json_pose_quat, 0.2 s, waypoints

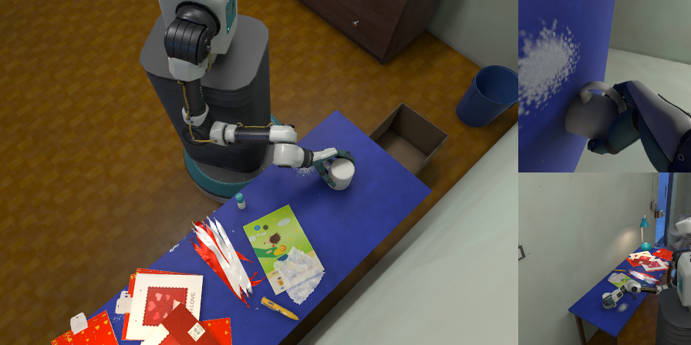R 521 -263 52, 79 -32 -53, 38 93 0, 75, tips 15 1 124, 21 92 125, 4 91 125, -12 90 122, -28 96 106. Camera 440 -782 1205, -15 36 -92, 96 28 -5
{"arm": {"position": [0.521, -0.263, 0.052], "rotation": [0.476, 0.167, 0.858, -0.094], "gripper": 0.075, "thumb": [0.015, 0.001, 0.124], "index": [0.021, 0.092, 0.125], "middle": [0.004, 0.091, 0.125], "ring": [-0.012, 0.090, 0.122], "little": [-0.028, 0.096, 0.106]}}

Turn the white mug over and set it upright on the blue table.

{"arm": {"position": [0.521, -0.263, 0.053], "gripper": 0.060, "thumb": [0.016, 0.023, 0.124], "index": [0.021, 0.082, 0.126], "middle": [0.004, 0.089, 0.125], "little": [-0.027, 0.092, 0.109]}}
